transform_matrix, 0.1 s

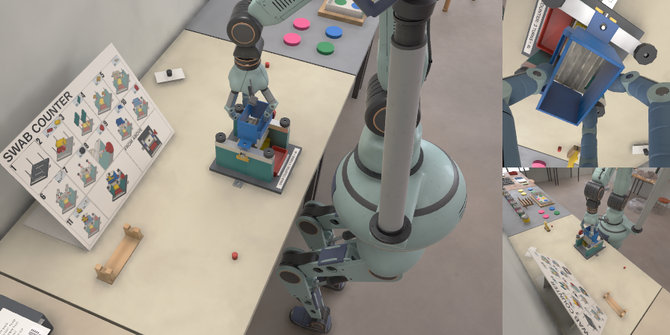R 284 59 169, -4 0 -100, 100 0 -4, 52, tips 0 -44 147, 23 18 145, -22 18 144. Base. Camera -44 876 1013, 23 -60 -77, -92 -39 2
matrix: 0.003 0.999 -0.044 0.284 1.000 -0.003 -0.001 0.059 -0.001 -0.044 -0.999 0.169; gripper: 0.052; thumb: 0.000 -0.044 0.147; index: 0.023 0.018 0.145; middle: -0.022 0.018 0.144
base: 0.000 0.000 0.000

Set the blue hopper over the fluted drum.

matrix: 0.003 0.999 -0.044 0.284 1.000 -0.003 -0.001 0.059 -0.001 -0.044 -0.999 0.168; gripper: 0.037; thumb: 0.000 -0.020 0.140; index: 0.018 0.003 0.140; middle: -0.016 0.002 0.139
